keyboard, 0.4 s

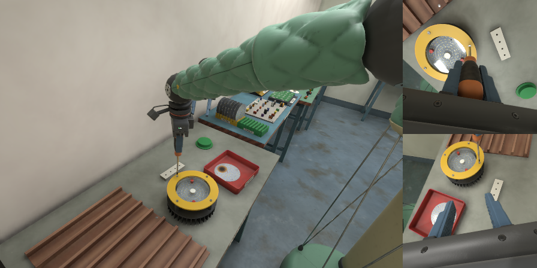R 32 394 792, -9 70 -70, -99 0 13, 50. L -39 429 589, 0 100 0, -18 0 98, 27. Base. Camera 658, 5 53 84, 100 -9 0

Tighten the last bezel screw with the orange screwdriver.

L> q44 x26
